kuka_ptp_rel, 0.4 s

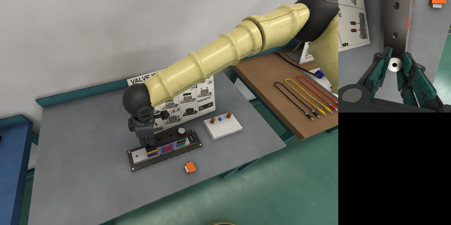R joints 115 44 58 107 -77 -71 -162, 725 -197 1008, 1 0 -100, -62 78 0, 22. Torso joints 686. Base. Camera 527 -21 1544, 30 -49 -82, -85 -53 2

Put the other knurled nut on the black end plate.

PTP_REL {A1 -1.23, A2 0.11, A3 0.51, A4 -0.09, A5 -0.89, A6 0.13, A7 -3.92}
GRIP(0.3)
